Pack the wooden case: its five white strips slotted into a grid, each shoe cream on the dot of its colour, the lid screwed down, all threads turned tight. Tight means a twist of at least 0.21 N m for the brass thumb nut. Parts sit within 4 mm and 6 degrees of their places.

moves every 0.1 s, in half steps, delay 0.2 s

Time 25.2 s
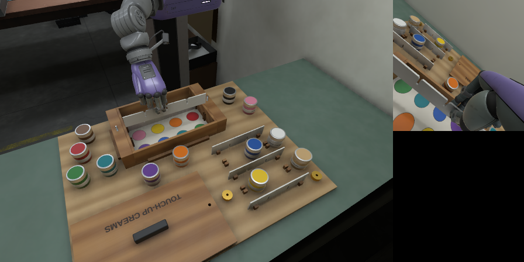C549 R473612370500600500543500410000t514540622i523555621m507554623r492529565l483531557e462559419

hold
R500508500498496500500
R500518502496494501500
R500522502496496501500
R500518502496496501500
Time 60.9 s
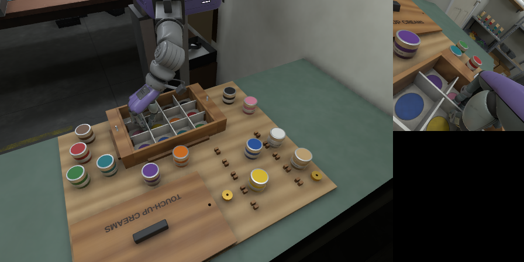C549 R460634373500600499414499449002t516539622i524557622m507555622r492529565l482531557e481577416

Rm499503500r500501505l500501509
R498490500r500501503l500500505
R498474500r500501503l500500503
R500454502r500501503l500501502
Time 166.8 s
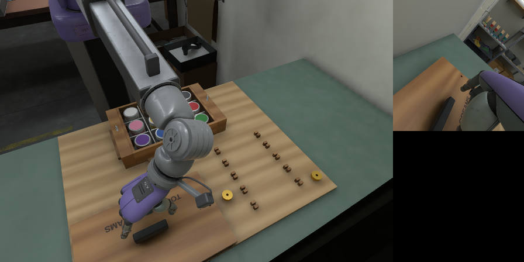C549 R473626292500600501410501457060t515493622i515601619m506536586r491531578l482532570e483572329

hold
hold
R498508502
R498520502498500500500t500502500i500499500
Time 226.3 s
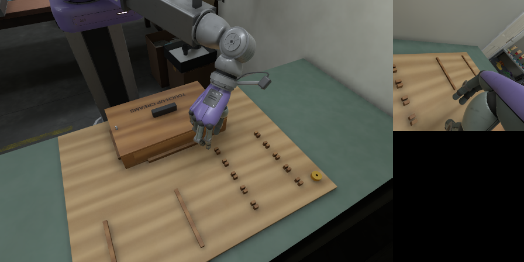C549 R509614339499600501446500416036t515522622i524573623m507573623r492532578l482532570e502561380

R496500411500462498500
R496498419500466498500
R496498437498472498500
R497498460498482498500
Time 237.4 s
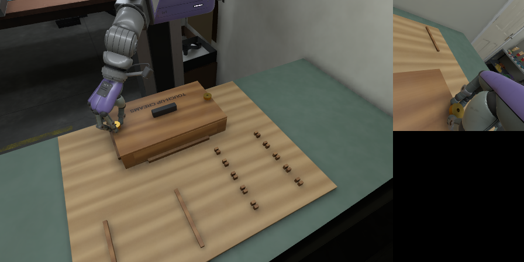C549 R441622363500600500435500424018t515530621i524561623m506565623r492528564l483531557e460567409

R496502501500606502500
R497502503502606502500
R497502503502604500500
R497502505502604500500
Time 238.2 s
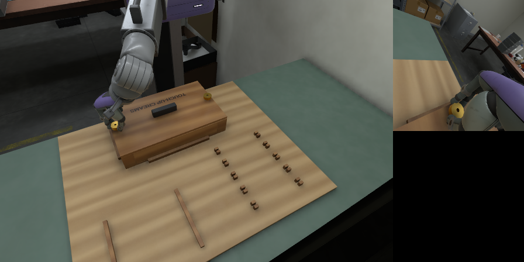C549 R439622363500600499422500563018t515529622i524561623m506565622r492528564l483531557e463568372

R501500504502538500500t500499500r499500500l500500499
Ri500501500m500501500r500500499l500500501
R500500502500502498500t500499500i500501500m500501500r500500499l500500501
Rt500498500i500503501m500503500
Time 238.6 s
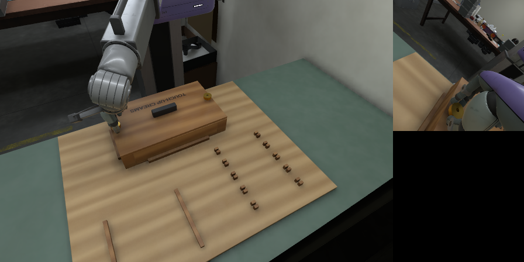C549 R439622364499600500454499589022t515527622i524562623m506566622r492528564l483531556e457568365

Rt500494499i500510500m500507500r500500503l500500502
Rt500494500i499513500l500499506
Rt500497500i499509500m500503500r499501509l500500510
Rr499501506l500500506
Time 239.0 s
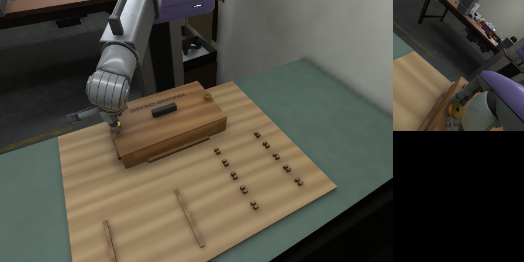C549 R439622364500600500454500589031t515524622i525569624m506571623r492528566l483531557e457568365

R500498502500488500500i500498499r499501504l500501507
R500498500500462500500r500501503l500501506
R500496500500434500500r500501503
R500496500498410500500r500501503l500501502
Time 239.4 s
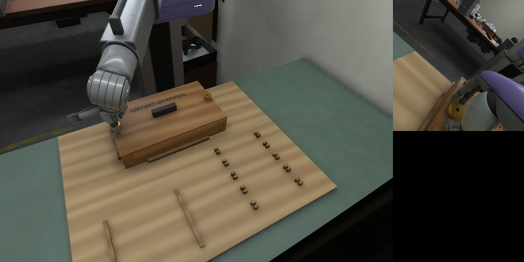C549 R440622364500600500448500585036t515522622i524574623m506573623r492530574l482531566e459568367

R500496500498394500500l500501502
R500496500498390502500r500501501
R502498500498388502500
R502498500498388500500
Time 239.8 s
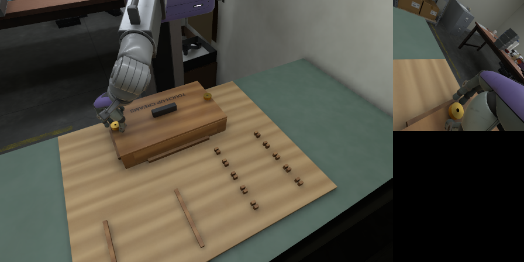C549 R439622363501600500406501533036t515522622i524572623m506573623r492531577l482532570e467567385

R502496500498390500500
R502496502498390500500
R502498502498392498500
R500498502498396498500
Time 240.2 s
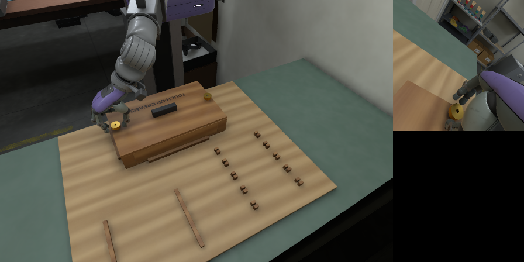C549 R440622363500600501411501453036t515522622i524572623m506573623r492532578l482532570e462566405

R500498502498398498500
R500496502498402498500
R498496500496404499500
R498496500498400498500
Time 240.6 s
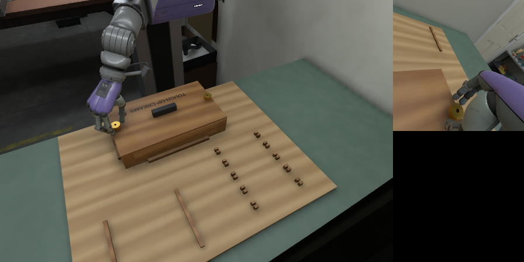C549 R441622363500600502469502405036t515522622i524572623m506573623r492532578l482532570e448566414

R498498500500398498500
R500498500499394496500
R500498500499392496500
R498498500499390496500
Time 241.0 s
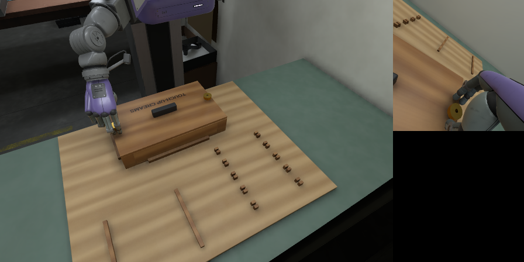C549 R441622363498600501542501409036t515522622i524572623m506573623r492532578l482532570e432566408

R498498500502388498500t500501500i500499500
R498498500502390500500t500504500i500496500m500496500
R498500500502392500500t500505500i500495500
R498500500503404497500i500495500m500496500
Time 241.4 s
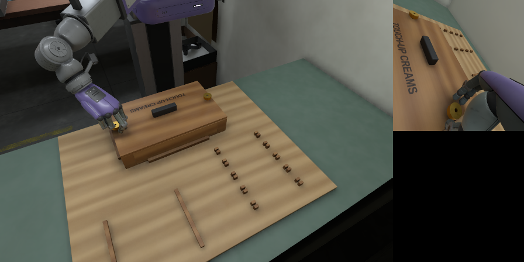C549 R440622363499600499595501469035t515522622i524572623m506573623r492532578l482532570e422567389

R498498500503424497500t500504500i500495500m500496500
R500496502502452500500t500504500i500495500m500496500
Rt500504500m500496500
Rt500499500i500500499m500496500
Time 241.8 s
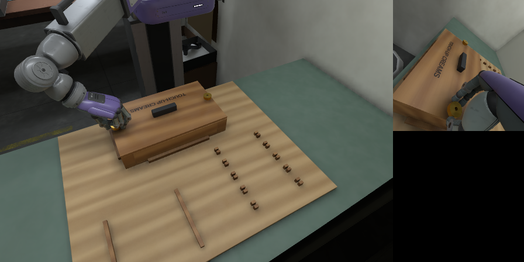C549 R440622364500600499595500532024t515527622i524566623m506567623r492532578l482532570e423568374

Ri500501500m500496501
Rt500505499i499496500m500499500
R498500500500522500500t501511497i499493499m500497498r500499496l501500498
R498500500500550500500t501509498i499494499m500498498l502499496
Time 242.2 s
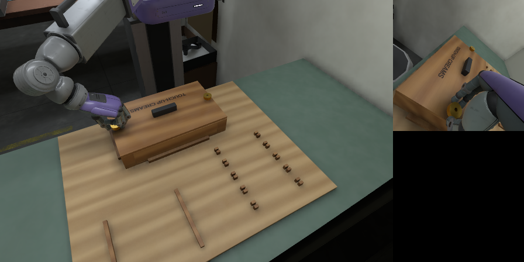C549 R440622364500600500593500536023t515527622i524566623m506564624r492532578l482532570e423567374

R498498502500578500500t501508498i499494499m500497498r500499496
R500498502500598500500t502509497i499493498m500495498r500499496l502499496
R500500502500608500500t503511497i499492498r500499496l501499496
R500498502498608500500t503512496i499491498m500494498r500499496l501499496
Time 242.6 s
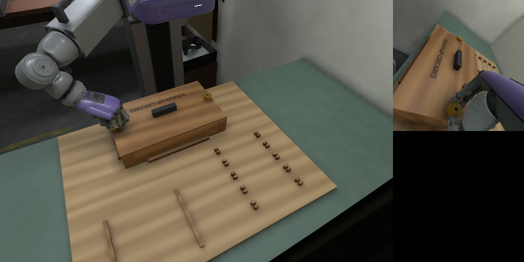C549 R440622363500600501600500493020t514529622i524565623m506564622r492531575l483531566e421567387

R500498502498610500500t504514496r500499496l501500496
R500498502498610500500t504515495i498491498r500499496l501500497
R500498502498610500500m499494498r500499496l501500497
R501498504498610500500r500499496
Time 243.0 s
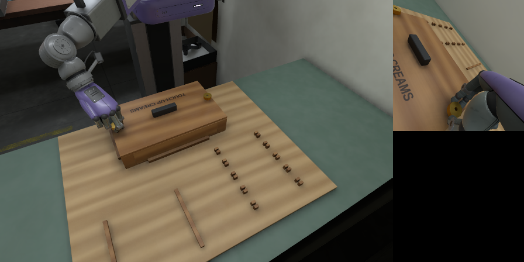C549 R440622363500600501563501422019t514529622i525564623m506564622r492529570l483530561e430567407

R500498502498604502500i498490498r500500496l500500498
R502498502498598502500
R502500502498594502500
R502500502498596502500r499500497l500501499
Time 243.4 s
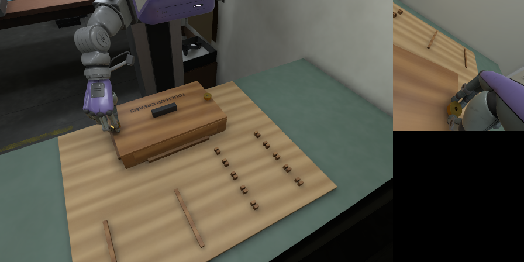C549 R440622364501600501489501401019t515530621i524565623m506563622r492529566l483530558e446566415

R502498502500600502500
R502498500500606502500
R500498500500610502500
R500498500500612502500
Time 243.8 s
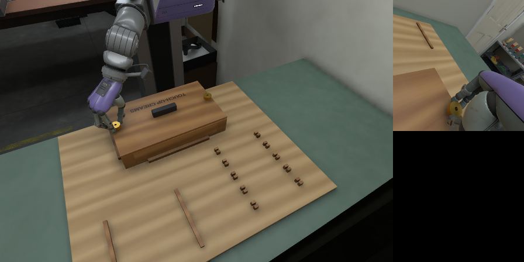C549 R440622364502600500426501433019t514530621i524564623m506563622r492529564l483531556e461566408

R502498500502612502500
R502498500502610502500
R500498500502610502500
R500498500504610499500
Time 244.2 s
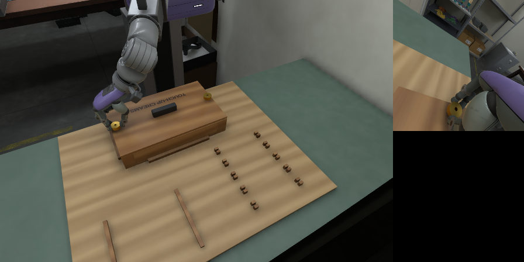C549 R440622364501600499400501509019t514530621i524564623m505563622r492529564l483531556e468567388

R500498500504606499500t503510498i499494499m500497499r500500499
R500498500502588500500t501502500i500499500m500499500r500500499
R500498500502566500500t500500499i500501500m500501500r499500500
R500498500502534500500t500500499r499500500
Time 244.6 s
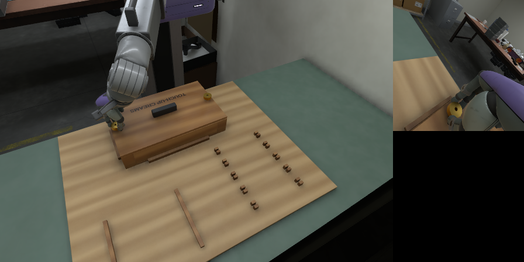C549 R440622364500600499436501577020t514529622i524564623m505563622r492529564l483531556e461568369

Rt501500500i500501500m500501500r500500499
Rt501499500i500501500m500501500r500500499
Rt501497500i500505500m500504500
Rt501493500i500510500m500507500r500500503l500500506
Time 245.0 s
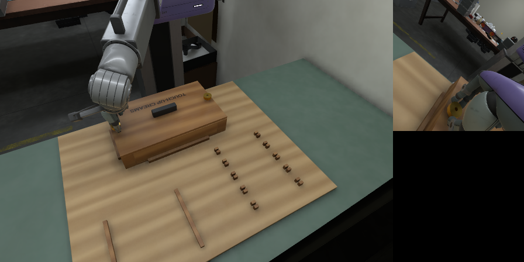C549 R440622364500600500454500589023t513527622i524566623m506565623r492529564l482531556e458568366

Rt501494500i500508500r500499506l500500505
Rt501497500m501504500r500502509l500501507
Rt501500500i500499499r500501506l500501509
R500498502500484500500r500503507
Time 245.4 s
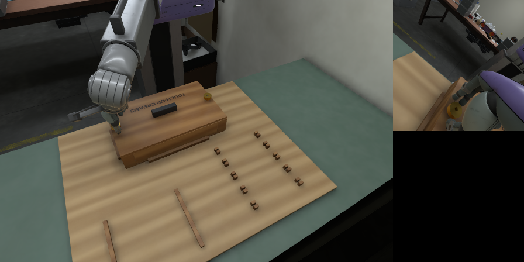C549 R440622364500600500454500589036t514521622i524574624m506572623r492528569l482531561e458568366

R500498502500458500500r500501503
R500496502500428500500r500501503l500501503
R500496500500406500500l500501502
R498496500500394500500l500501502
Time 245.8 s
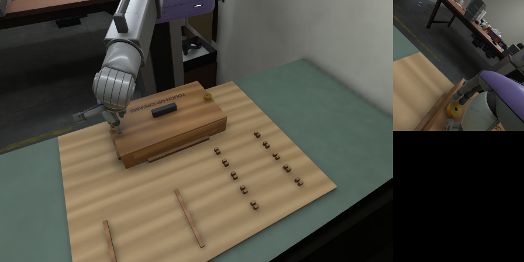C549 R440622364500600500436500577036t515522622i524573623m507573623r492531576l482532568e463567371

R498498502498390500500
R500498502498390500500
R500498502498390500500
R500498502498390500500
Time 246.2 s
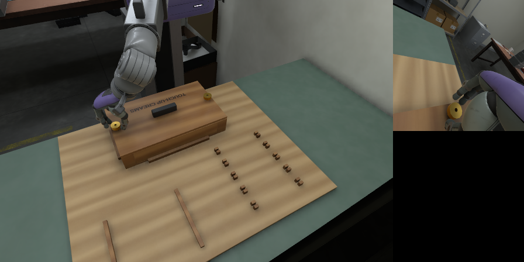C549 R440622364501600501400501509036t515522622i524573623m507573623r492531578l482532570e467567392

R500498502498390500500
R498498502496394499500
R498498500498396498500
R498498500498400498500
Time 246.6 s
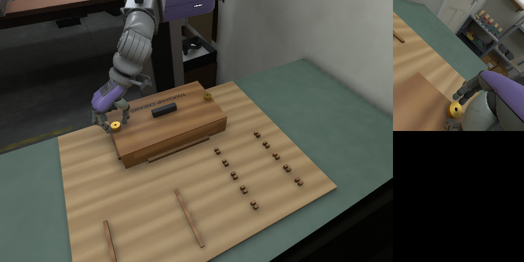C549 R440622364500600502425501434036t515522622i524573623m507573623r492531578l482533570e458566410

R498498500498404498500
R498498500498404498500
R498498498498400498500
R500498498497396497500
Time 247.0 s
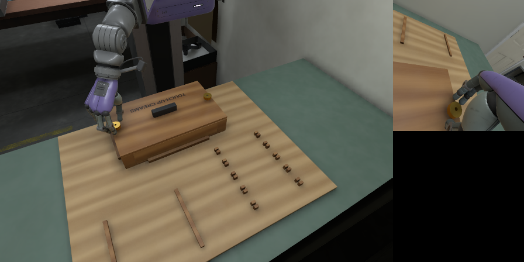C549 R440622364499600502489502401036t515522622i524573623m507573623r492531578l482533570e443566415

R500496498499392496500
R500498498500390498500
R500500500500390498500
R500500500502392498500t500501500i500499500m500498500
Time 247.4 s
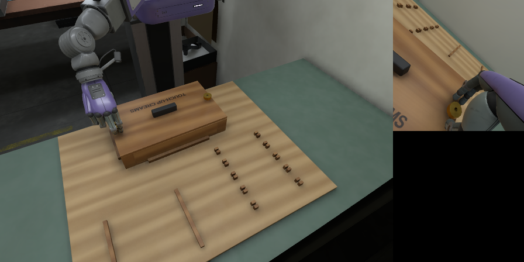C549 R440621364498600500562501422036t515522622i524573623m507573623r492531578l482533570e427567404

R500498500502390498500t500504500i500495500m500495500
R500500500503392497500
R500500500503406497500t500504500i500495500m500495500
R500498500502428500500t500503500i500495500m500495500
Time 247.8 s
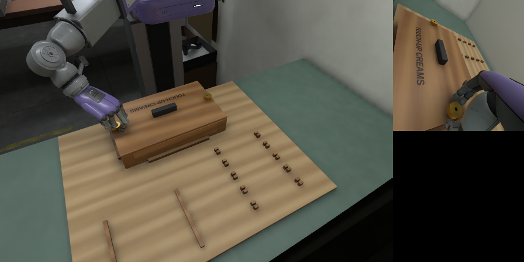C549 R440622364499600499600501491031t515524622i524570623m507569623r492531578l482533570e421567384

R500498500502460500500t500503500i500495500m500495500
Rt500503501i500495500m499500500
Rt499500500i499499500m500499500
Rt500506498i499496499m500496498r500500498l501500499
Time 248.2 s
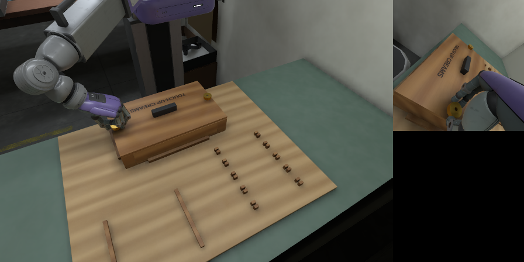C549 R440622363500600499594500535023t515527622i524565623m507565623r492531578l482533570e423568374

R500498502500504500500t500508497m500495498r500499496l501499496
R500498502500528500500t501509497i499494499m500495498l502499496
R500498500500556500500r500499496l502499496
R500498500500582500500r500499496l502500496
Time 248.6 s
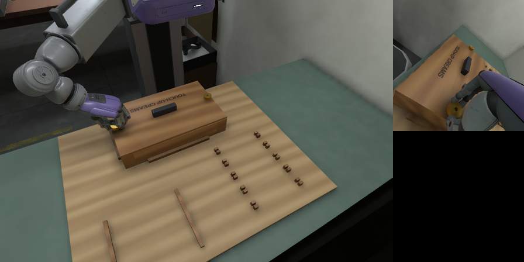C549 R440622364500600500595500531021t515528622i524564623m506564623r492531576l482532568e422568376

R500498502500600500500r500499496l501499496
R498498502498608500500t501510497m499495498r500499496l501499496
R498498502498608500500t501511497i499494499m499494498r500499496l500499496
R498498502498610500500t502512496m499493497r500499496
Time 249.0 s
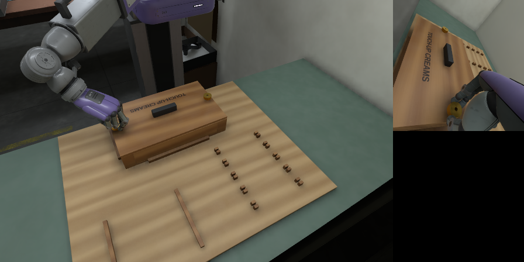C549 R440622364500600501595500468021t515528621i524563623m507564623r492529572l484531563e422567394

R498498502498610500500t502513496i499493498r500499496l500500498
R500498502498608502500r500500496l500501498
R500498502498604502500
R500498502498600502500r500500497
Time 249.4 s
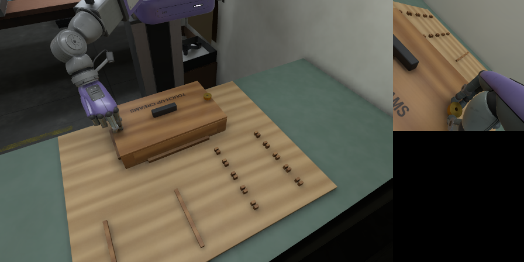C549 R440622364501600501541500409020t515529621i524564623m506565622r492528567l483530559e435567412

R500498502498594502500
R500498502500592502500r500500497l501500500
R500498502500596502500
R500498500501602504500
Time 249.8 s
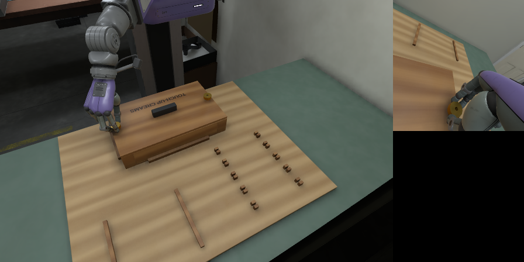C549 R440622364501600500470501405020t516530621i524564623m506565622r492528565l483531557e451566415

R500498500501606504500
R500498500500608502500
R500498500502608502500
R500498502504610501500
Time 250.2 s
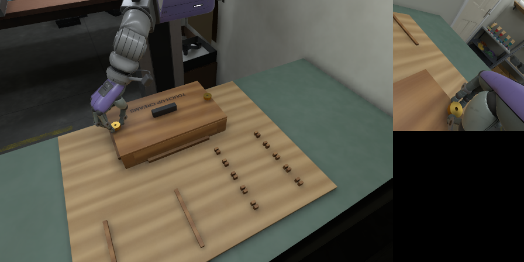C549 R440622364501600499412501452020t516530621i524564623m506565622r493528564l483531556e464567403

R500498500504610501500
R500498500504612501500
R500498502504610501500
R500498502504604499500t500507498i499495499m500495499r500500499
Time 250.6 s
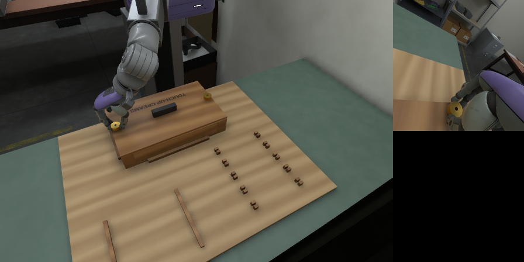C549 R440622364501600499405501531020t516530621i524564623m506565622r493528564l483531556e467568381

R500498500502586500500t500501500i500499500m500499500r500500499
R500498500502562500500t500499500i500501500m500501500r499500500
R500498502502530500500r499500500
Rt500499500i500501500m500501500r500500499
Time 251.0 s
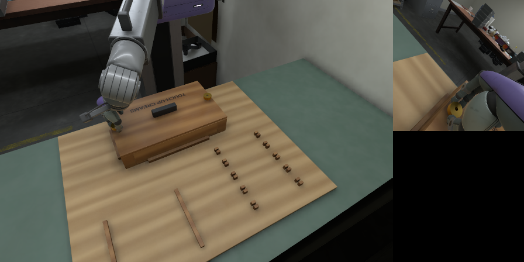C549 R440622364500600499447500585021t515528621i524564623m506565623r493528564l483531556e459568366

Rt500499500i500501500r500500499
Rt500496500i500504500m500504500
Rt500495500i500507500m500505500r499501505l500500502
Rm500505500r499501506l499500508
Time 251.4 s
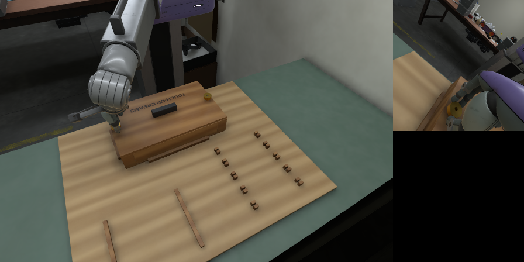C549 R440622364500600500454500589026t515526621i524567623m506567623r492528564l483531557e458568366

Rl500500506
R500498500500482500500i499501500r500502508l500501509
R500496500500454500500r500502506l500501505
R498496502500426500500l500501505
